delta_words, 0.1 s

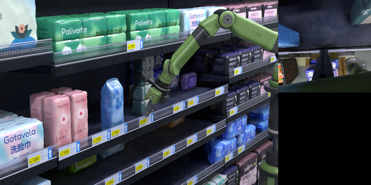R 26 534 1762, -42 88 21, 46 0 89, 0. Camera 572, 0 24 97, 100 -1 0

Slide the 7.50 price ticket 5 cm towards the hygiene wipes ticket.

R right 5 down 2 away 8 open 1
